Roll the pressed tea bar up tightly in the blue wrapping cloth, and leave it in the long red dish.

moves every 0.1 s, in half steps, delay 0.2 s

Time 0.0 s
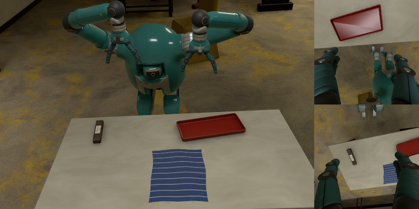C535 R449652556500600499599500485126t500425646i512574647m488574647e389616594 L536662547500600500401500514126t500575645i512426647m488426647e593629589

hold
R500494502e499510488 L500494500e500506492
R500478502e499520470 L500478502498500500500e501508482
R502460502498500500500e504516464 L500460502e501498480
R502448502e511504468 L500448502e497488480
R500442502e515488481 L502442502498500500500e493484482
R500450502500500502500e512470499 L500448502e493482486
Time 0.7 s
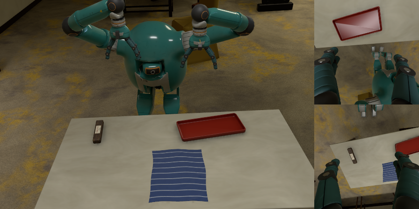C535 R450643556501600498599499485126t500425646i512574647m488574647e390618588 L536654548499600499401500514126t500575645i512426647m488426647e593628585

R500462502e506464506 L500460500e494476492
R500470498e504464508 L500470500502500500500e496468500
R500482494502500498500e502470510 L498482496e500466508
R498502494e498490504 L498500494502500500500e500484502
R498508494502500500500 L500508496
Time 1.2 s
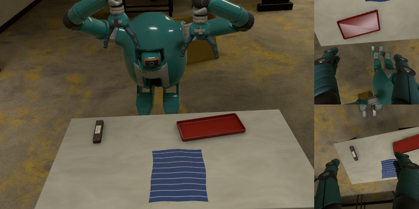C535 R450633556500600498599500485126t500425646i512574647m488574647e392609589 L536643548499600498401499515126t500575645i512426647m488426647e592621584

L500502498502500500500
hold
hold
B501500500
B508504503
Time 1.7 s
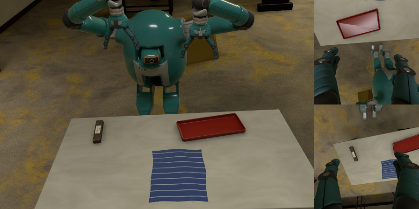C535 R449634555500600499599500485126t500425646i512574647m488574647e392610588 L536644547499600500401499514126t500575645i512426647m488426647e592621583

R500500500 B520510508
L504502492500500500500 B533516512
B543520516
B550524518
B551524519
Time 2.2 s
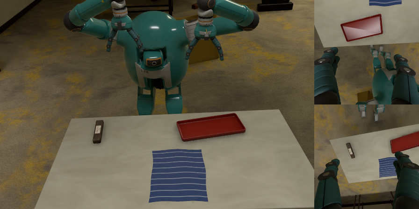C535 R457634541500600499599500488126t500425646i512574647m488574647e399610572 L544644536500600500401500511126t500575645i512426647m488426647e599621574

B547522517
B538518514
B527513510
B512506505
hold
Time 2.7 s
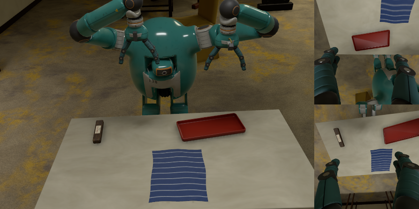C535 R473634514500600500600500494126t500425646i512574647m488574647e413610542 L560645514499600500400499505126t500575645i512426647m488426647e612621556

hold
hold
hold
hold
L500500500
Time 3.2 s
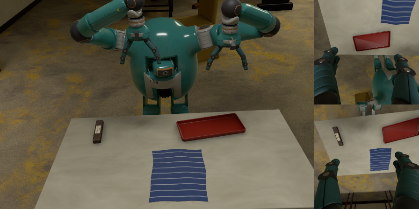C535 R473634515500600499600500495126t500425646i512574647m488574647e413610542 L560644515499600500400499505126t500575645i512426647m488426647e612621556

hold
hold
hold
R488514501t500501500i500499500m500499500e482498507 L490514506500492500500t500498500i500502500m500502500e500494504
R474528505t500510500i500490500m500490500e461496518 L477528513500480500500t500490500i500510500m500510500e502490508
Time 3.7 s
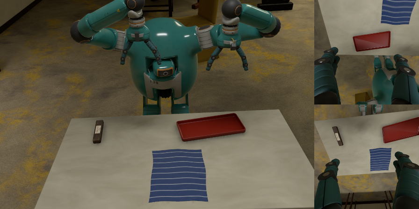C535 R473634514500600499600500495126t500425646i512574647m488574647e413610542 L560644515499600500400499505126t500575645i512426647m488426647e612621556

R454546510500498500500t500512500i500488500m500488500e441494529 L461546522500466500500t500488500i500512500m500512500e502498504
R441562513t500511499i500489499m500489499e428498539 L449562530502456500500t500489500i500511500m500511500e498506494
R435570513500498498500t500508499i500490499m500490499e424510539 L442572533502452500500t500492500i500511500m500511500
R433574513502496500500t500506500i500489500m500489500 L440574533502450502500t500494500i500511500m500511500
R433574513t500506500i500488500m500488500 L442574533502450502500t500495500i500511500m500511500
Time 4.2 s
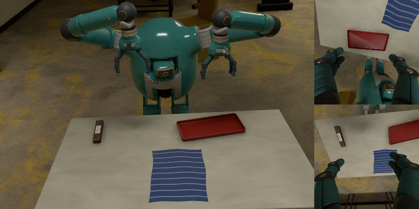C535 R460648517500600499600500496103t500439645i512559647m488559647e397610550 L549658521500600501404500472103t500561646i512441647m488441647e612621555

R435576513502498500500t500506500i500488500m500488500 L444576534502448500500t500494500i500511500m500511500
R435574513500498498500t500507500i500488500m500488500 L443576531502448502500t500493500i500511500m500511500
R435576515500498500500t500508500i500488500m500488500 L443576531502448502500t500492500i500511500m500511500
R437578515500496500500t500508500i500495500m500495500 L445578532502448502500t500492500i500511500m500511500
R437578513500496500500t500509500i500495500m500495500 L447578532500448502500t500491500i500512500m500512500
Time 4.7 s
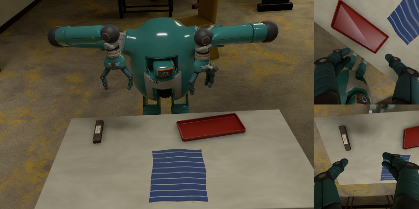C535 R442669521500600500600500499075t500449646i512541647m488541647e379621559 L533679530498600502428500430077t500551646i512458647m488458647e606625547

R437578511t500509500 L449580532500448502500t500491500i500512500m500512500
R439578511500498500500t500499500i500499500m500499500 L451582530502448502500t500491500i500512500m500512500
R441578511500496500500t500505499i500493499m500493499 L455582526502448502500t500490500i500506500m500506500
R443580511t500503500i500499500m500499500 L459584524500450502500t500488500i500506500m500506500
R445582512500498500500t500505500 L469574519500458502500t500488500
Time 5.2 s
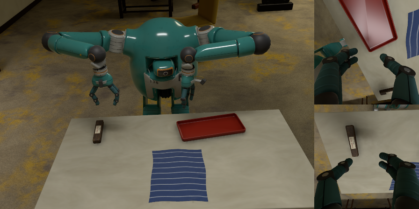C535 R425691525500600500600500502062t500457646i512536646m488536646e367630571 L519702538496600502470500405047t500538646i512474647m488474647e595635536

R447584512500498500500t500505500i500498500m500498500 L479560513500466502500t500497499i500504499m500504499
R456584510500496500500t500502500i500501500m500501500 L490536506500478502500t500489496i500510497m500510497
R464582508 L498514502t500496499i500502499m500502499
R476566505i500502500m500502500e494510506 L502504500500498500500t500489498i500506499m500506499
R486544501 Lt500500501i500495501m500495501
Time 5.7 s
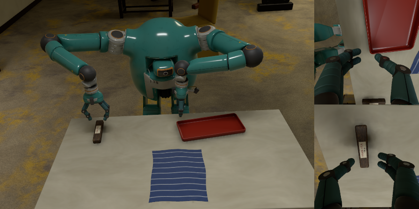C535 R412714528500600500600500505055t500463645i512535646m488535646e362636579 L513716541495600500496500400025t500524644i512482645m488482645e590644532

R494520500 L500500498t500501501
Li500495501m500495501
Lt500502501
hold
R500500500
R500508500500498500500
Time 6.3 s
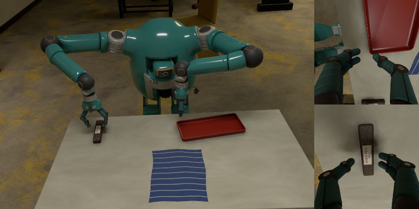C535 R410720528500600500600500505056t500463645i512536646m488536646e362637579 L513716541495600500496500400029t500524645i512477646m488477646e590644532

R500518500
R502530500
R502538500t500504500i500496500m500496500
R502538500t500512500i500488500m500488500
R502530500t500512500
